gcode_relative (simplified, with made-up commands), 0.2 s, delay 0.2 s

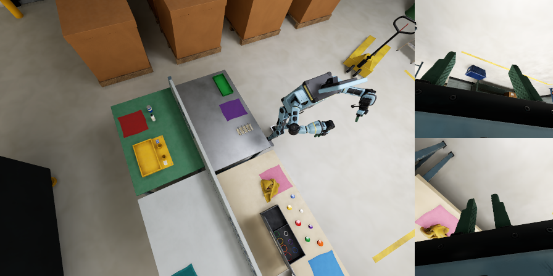R 423 -219 347, 14 -4 -99, 34 94 1, 26. L 447 223 461, 48 13 -87, -26 97 0, 90. Base. Camera 541 -1624 1970, -32 19 -93, 41 91 5

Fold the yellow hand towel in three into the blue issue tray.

M100 (base) 45.8 0.0 0.0
